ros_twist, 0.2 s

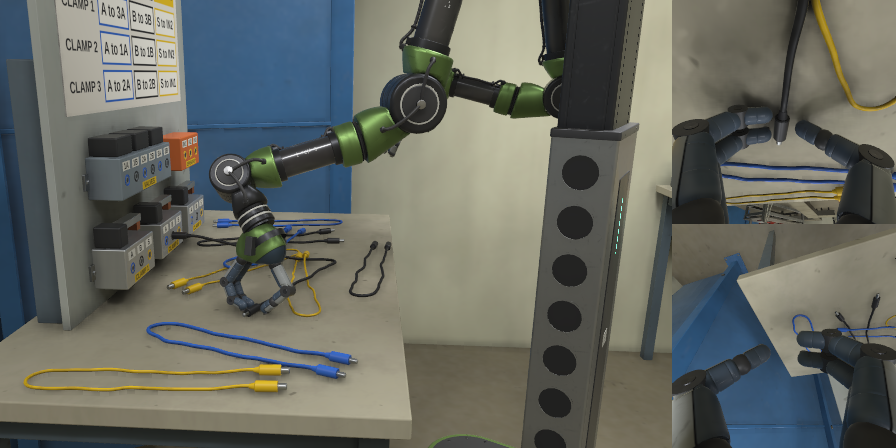R 432 -184 192, 36 13 -92, -34 94 0, 26, tips 0 -22 129, 12 21 131, -12 21 131. L 312 520 3, -2 20 -98, -99 -12 0, 22, tips 0 20 130, 12 -20 131, -12 -20 130. Base. Camera -321 1254 405, 52 -82 -25, -84 -54 1

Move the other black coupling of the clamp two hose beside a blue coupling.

right_twist: {linear: {x: 0.000, y: 0.000, z: 0.000}, angular: {x: 0.00, y: 0.00, z: 0.00}}
right_gripper: {position: 0.026}
right_thumb: {thumb_x: 0.000, thumb_y: 0.000, thumb_z: 0.000}
right_index: {index_x: 0.000, index_y: 0.000, index_z: 0.000}
right_middle: {middle_x: 0.000, middle_y: 0.000, middle_z: 0.000}
left_twist: {linear: {x: 0.001, y: -0.004, z: -0.009}, angular: {x: 0.00, y: 0.00, z: 0.00}}
left_gripper: {position: 0.014}
left_thumb: {thumb_x: 0.000, thumb_y: -0.010, thumb_z: 0.000}
left_index: {index_x: 0.000, index_y: 0.010, index_z: 0.000}
left_middle: {middle_x: 0.000, middle_y: 0.009, middle_z: 0.000}
cmd_vel: {linear: {x: 0.000, y: 0.000}, angular: {z: 0.00}}
